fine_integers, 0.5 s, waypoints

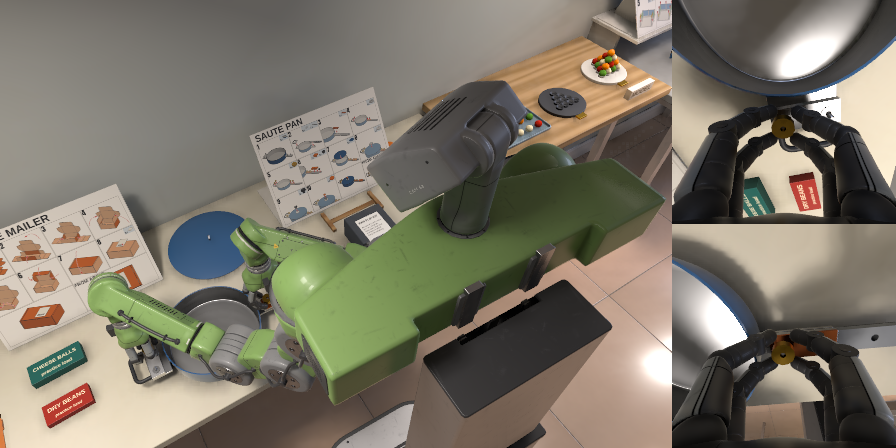R 451 196 886, 0 0 -100, -5 -100 0, 14, tips 18 -15 146, 18 15 147, -18 15 147, -18 -15 147. L 466 514 883, 0 0 -100, -98 19 0, 14, tips 18 15 146, 18 -15 147, -18 -15 146, -18 15 147. Base. Camera -282 346 2041, 57 -28 -77, -48 -88 -3
45072,19561,88588,31369,-728,0,1378,1849,-1515,14645,1842,1463,14650,-1842,1507,14650,-1842,-1514,14682,46631,51428,88299,19984,-24192,-23,1413,1828,1477,14643,1842,-1536,14654,-1842,-1493,14647,-1842,1529,14659,0,0,0

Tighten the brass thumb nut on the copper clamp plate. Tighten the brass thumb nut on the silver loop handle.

45054,19567,88614,26405,16972,12,428,1849,-1015,14645,1842,963,14650,-1842,1007,14650,-1842,-914,14682,46641,51401,88343,30137,-8879,21,463,1828,977,14642,1842,-1036,14654,-1842,-993,14647,-1842,1005,14658,1,-11,-1
